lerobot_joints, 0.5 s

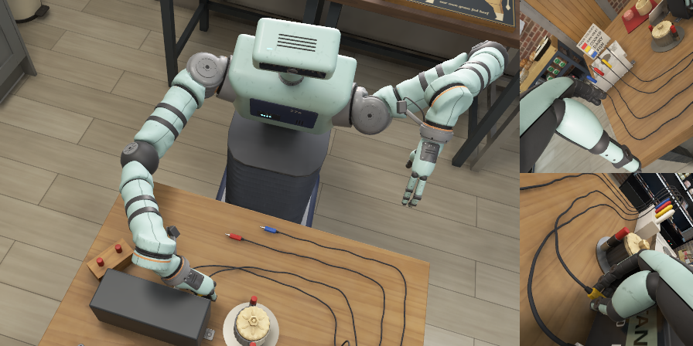R joints 97 39 -44 57 126 -97 -17, 689 -82 45, 0 0 -100, 15 99 0, 7, tips 12 27 104, 20 46 105, 6 47 105. L joints 65 140 -8 120 151 -83 58, 417 308 275, 0 0 -100, -100 0 0, 81, tips 13 10 103, 18 -89 104, 3 -90 105. Torso joints 81. Base. Camera 1040 31 1110, -56 -4 -83, -21 97 9
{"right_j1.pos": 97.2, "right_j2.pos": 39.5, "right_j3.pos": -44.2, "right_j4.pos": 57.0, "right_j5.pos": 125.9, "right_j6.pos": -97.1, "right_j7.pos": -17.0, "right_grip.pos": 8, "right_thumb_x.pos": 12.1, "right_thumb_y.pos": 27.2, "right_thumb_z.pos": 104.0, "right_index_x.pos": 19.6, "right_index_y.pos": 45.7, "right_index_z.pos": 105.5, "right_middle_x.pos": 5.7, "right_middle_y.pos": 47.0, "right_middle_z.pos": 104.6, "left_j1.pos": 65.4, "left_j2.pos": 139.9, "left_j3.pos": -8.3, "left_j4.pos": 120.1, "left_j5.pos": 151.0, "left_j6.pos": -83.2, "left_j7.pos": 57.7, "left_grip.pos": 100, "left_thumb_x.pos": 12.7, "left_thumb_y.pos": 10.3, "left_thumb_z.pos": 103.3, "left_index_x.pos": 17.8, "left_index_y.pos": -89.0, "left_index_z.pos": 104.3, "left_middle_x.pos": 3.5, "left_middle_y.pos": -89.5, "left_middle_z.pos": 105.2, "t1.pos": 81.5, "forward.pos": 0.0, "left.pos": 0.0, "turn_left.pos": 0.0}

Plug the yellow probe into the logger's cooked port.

{"right_j1.pos": 98.5, "right_j2.pos": 37.6, "right_j3.pos": -43.9, "right_j4.pos": 51.1, "right_j5.pos": 126.1, "right_j6.pos": -98.2, "right_j7.pos": -20.2, "right_grip.pos": 0, "right_thumb_x.pos": 19.3, "right_thumb_y.pos": 68.8, "right_thumb_z.pos": 77.6, "right_index_x.pos": 14.1, "right_index_y.pos": 22.7, "right_index_z.pos": 92.4, "right_middle_x.pos": 3.7, "right_middle_y.pos": 27.5, "right_middle_z.pos": 92.3, "left_j1.pos": 64.8, "left_j2.pos": 139.8, "left_j3.pos": -7.9, "left_j4.pos": 119.9, "left_j5.pos": 150.9, "left_j6.pos": -83.0, "left_j7.pos": 57.8, "left_grip.pos": 100, "left_thumb_x.pos": 12.7, "left_thumb_y.pos": 10.3, "left_thumb_z.pos": 103.3, "left_index_x.pos": 17.8, "left_index_y.pos": -89.0, "left_index_z.pos": 104.3, "left_middle_x.pos": 3.5, "left_middle_y.pos": -89.5, "left_middle_z.pos": 105.2, "t1.pos": 81.5, "forward.pos": 0.0, "left.pos": 0.0, "turn_left.pos": 0.0}
